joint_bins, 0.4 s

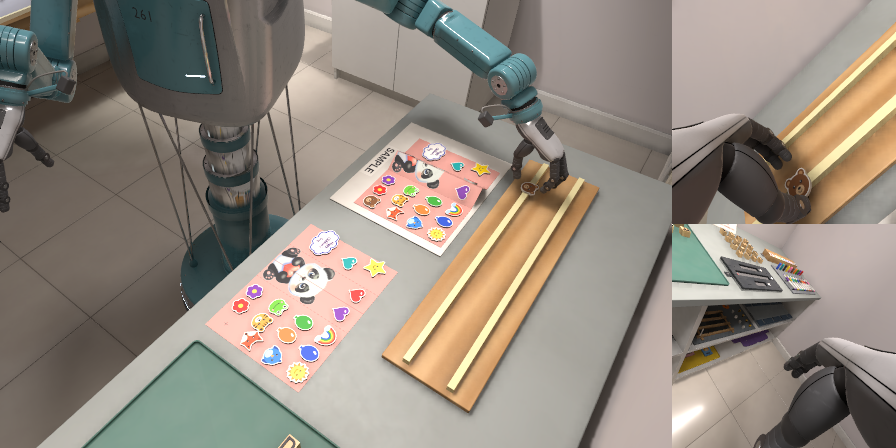R joints 27 10 -29 122 1 -104 31, 456 -121 171, 0 0 -100, 100 0 0, 96, tips 15 -12 123, 21 106 124, 4 106 125. L joints -51 27 64 88 48 -46 21, 26 734 55, 0 0 -100, -33 -94 0, 45, tips 15 -17 124, 21 -77 125, 4 -77 125. Torso joints 360. Base. Camera 915 604 781, -65 -22 -73, -32 95 0

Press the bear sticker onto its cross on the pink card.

128 128 128 128 128 128 128 255 128 128 128 128 128 128 128 128 128 129 129 127 125 128 129 127 122 128 128 128 128 128 128 128 128 128 128 128 128 128
